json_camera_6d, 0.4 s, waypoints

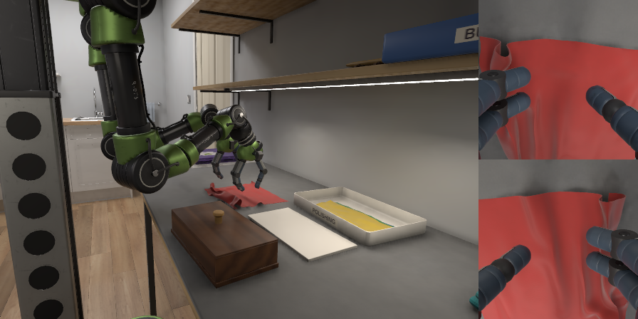R 33 86 999, -2 98 19, -90 6 -44, 45, tips 0 -32 145, 12 31 146, -12 30 147. L -46 55 1148, -2 98 20, 90 -7 44, 45, tips 0 32 145, 12 -30 147, -12 -30 146. Base. Camera 1147, 1 -98 -20
{"right": {"position": [0.033, 0.086, 0.999], "rotation": [0.441, 0.179, -0.879, -0.897, 0.062, -0.437], "gripper": 0.045, "thumb": [0.000, -0.032, 0.145], "index": [0.012, 0.031, 0.146], "middle": [-0.012, 0.030, 0.147]}, "left": {"position": [-0.046, 0.055, 1.148], "rotation": [-0.441, -0.187, 0.878, 0.897, -0.066, 0.437], "gripper": 0.045, "thumb": [0.000, 0.032, 0.145], "index": [0.012, -0.030, 0.147], "middle": [-0.012, -0.030, 0.146]}, "base": [0.000, 0.000, 0.000]}

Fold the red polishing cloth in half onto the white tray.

{"right": {"position": [0.030, 0.135, 0.999], "rotation": [0.447, 0.185, -0.875, -0.895, 0.082, -0.439], "gripper": 0.045, "thumb": [0.000, -0.032, 0.145], "index": [0.012, 0.032, 0.147], "middle": [-0.012, 0.030, 0.147]}, "left": {"position": [-0.054, 0.102, 1.154], "rotation": [-0.447, -0.181, 0.876, 0.895, -0.081, 0.440], "gripper": 0.045, "thumb": [0.000, 0.032, 0.145], "index": [0.012, -0.031, 0.147], "middle": [-0.012, -0.030, 0.146]}, "base": [0.000, 0.000, 0.000]}
